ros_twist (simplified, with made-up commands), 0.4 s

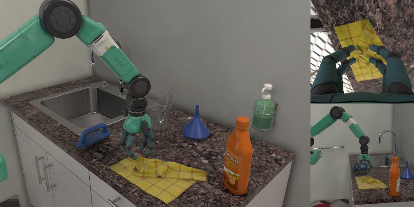R 564 -157 73, 0 0 -100, 99 -10 0, 34, tips 18 -25 147, 18 25 147, -18 25 147, -18 -25 147. Camera 8 -855 636, 62 68 -39, 74 -67 1

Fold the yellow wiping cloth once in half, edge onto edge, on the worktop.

twist: {linear: {x: -0.001, y: -0.026, z: -0.005}, angular: {x: 0.00, y: 0.00, z: 0.70}}
gripper: {position: 0.035}
thumb: {thumb_x: 0.000, thumb_y: 0.000, thumb_z: 0.000}
index: {index_x: 0.000, index_y: 0.000, index_z: 0.000}
middle: {middle_x: 0.000, middle_y: 0.000, middle_z: 0.000}
ring: {ring_x: 0.000, ring_y: 0.000, ring_z: 0.000}
